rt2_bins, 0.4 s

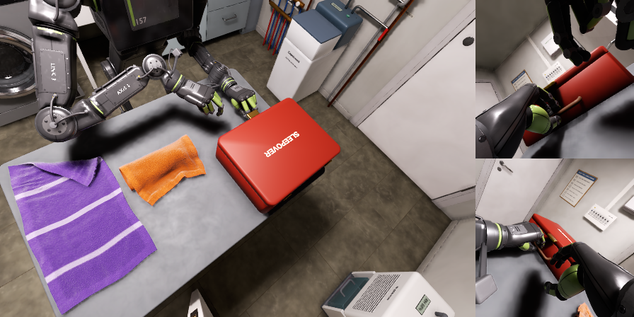R 377 25 85, 34 26 -91, 74 53 42, 36, tips 15 21 125, 24 72 126, 6 73 125, -10 40 66, -22 40 59. L 455 145 38, 83 0 -55, -55 0 -83, 4, tips 12 -38 124, 22 -57 125, 0 -56 124, -10 -43 55, -22 -42 51. Base. Camera 765 -306 737, -26 39 -88, 61 77 16

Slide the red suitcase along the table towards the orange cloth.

0 128 128 128 128 128 128 158 128 128 128 128 128 128 128 128 128 128 128 128 128 128 128 128 127 128 128 128 129 255 128 128 128 128 128 128 128 127 128 128 128 128 128 128 128 128 128 128
